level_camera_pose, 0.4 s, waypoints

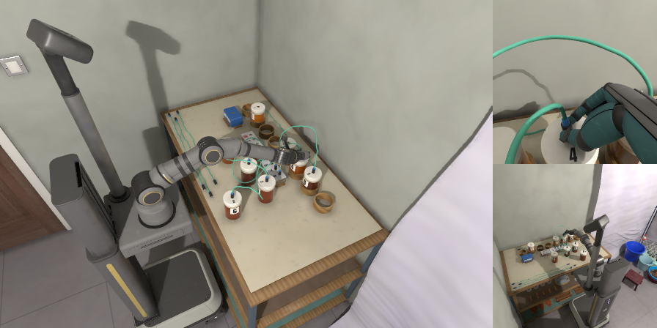R 263 1036 1038, 3 68 73, 100 4 -8, 2, tips 11 28 105, 14 48 105, 5 38 53. Base. Camera 1187, 0 73 68, 100 0 0
R566759509503568573600504492002t500500500i500500500m500500500 B500500500

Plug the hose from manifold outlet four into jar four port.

R565762509503569572600504492000t505533482i506470482
